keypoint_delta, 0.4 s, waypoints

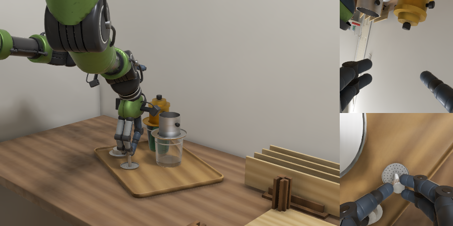R -102 475 1269, -4 99 -9, -42 -10 -90, 9, tips 0 -13 144, 12 13 146, -12 13 146. L -94 287 1417, 95 17 -28, 25 16 95, 68, tips 0 43 146, 12 -42 147, -12 -42 147. Base. Camera 532, 0 28 96, 100 -1 0

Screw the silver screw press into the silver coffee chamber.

R500476500495500492503502507t500505498i500496498m500495498 L500499499501502505500501496t500500500i500499500m500499500 B500500500
